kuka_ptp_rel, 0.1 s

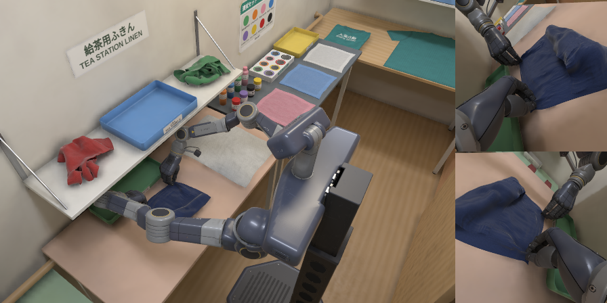R joints 11 90 -117 43 -31 55 105, 609 -19 16, 1 1 -100, 9 100 1, 0, tips 16 46 125, 21 59 126, 4 56 126, -13 50 122, -27 52 109. L joints 18 86 -121 20 -24 81 78, 630 187 15, 0 -1 -100, 7 100 -1, 0, tips 15 -47 124, 21 -62 125, 3 -60 125, -12 -55 122, -27 -57 109. Torso joints 540. Base. Camera -138 729 1279, 36 -59 -72, -85 -52 0

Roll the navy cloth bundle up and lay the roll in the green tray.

R: PTP_REL {A1 0.45, A2 -1.82, A3 3.93, A4 -0.35, A5 -4.83, A6 0.85, A7 1.21}
L: PTP_REL {A1 -0.26, A2 -0.44, A3 -0.06, A4 -0.60, A5 0.04, A6 0.04, A7 -0.30}
SET_torso({t1 3.0})
